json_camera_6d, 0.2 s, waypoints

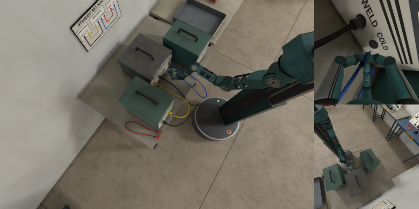R 120 -281 1371, -67 -27 69, 24 -96 -15, 13, tips 0 -16 152, 8 4 149, -17 10 152. Base. Camera 2102, -3 -29 -96
{"arm": {"position": [0.120, -0.281, 1.371], "rotation": [-0.701, -0.064, -0.710, 0.236, -0.961, -0.146], "gripper": 0.013, "thumb": [0.000, -0.016, 0.152], "index": [0.008, 0.004, 0.149], "middle": [-0.017, 0.010, 0.152]}, "base": [0.000, 0.000, 0.000]}

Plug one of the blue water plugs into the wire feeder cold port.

{"arm": {"position": [0.107, -0.278, 1.369], "rotation": [-0.700, -0.064, -0.712, 0.237, -0.960, -0.147], "gripper": 0.000, "thumb": [0.000, -0.005, 0.147], "index": [0.005, 0.002, 0.148], "middle": [-0.003, 0.001, 0.145]}, "base": [0.000, 0.000, 0.000]}
